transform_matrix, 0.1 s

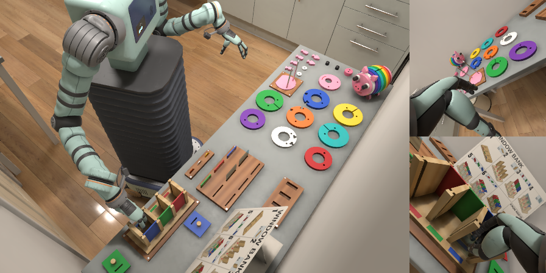R 217 -557 70, 1 -4 -100, 92 -39 2, 5, tips 12 30 104, 18 47 105, 3 47 105. L 341 216 139, 0 0 -100, -100 0 0, 81, tips 13 10 103, 18 -89 104, 3 -90 105. Base. Camera 535 -814 1023, -18 54 -82, 96 28 -3
right matrix: 0.388 0.922 0.007 0.217 0.921 -0.387 -0.039 -0.557 -0.033 0.022 -0.999 0.070; gripper: 0.005; thumb: 0.012 0.030 0.104; index: 0.018 0.047 0.105; middle: 0.003 0.047 0.105
left matrix: 0.000 -1.000 -0.001 0.341 -1.000 0.000 0.000 0.216 0.000 0.001 -1.000 0.139; gripper: 0.081; thumb: 0.013 0.010 0.103; index: 0.018 -0.089 0.104; middle: 0.003 -0.090 0.105
base: 0.000 0.000 0.000

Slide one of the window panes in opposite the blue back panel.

right matrix: 0.388 0.922 0.008 0.217 0.921 -0.387 -0.040 -0.557 -0.033 0.022 -0.999 0.070; gripper: 0.016; thumb: 0.012 0.024 0.104; index: 0.018 0.053 0.105; middle: 0.003 0.053 0.105
left matrix: 0.000 -1.000 -0.002 0.341 -1.000 0.000 0.000 0.216 0.000 0.002 -1.000 0.139
